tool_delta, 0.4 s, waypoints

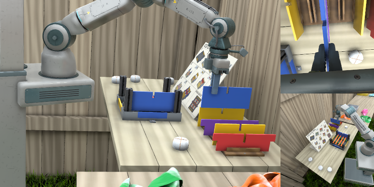R 296 362 1374, 0 100 0, 16 0 -99, 5. Base. Camera 544, 2 28 96, 100 -8 0

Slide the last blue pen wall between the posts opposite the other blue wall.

R422374471500499500495 B500500500
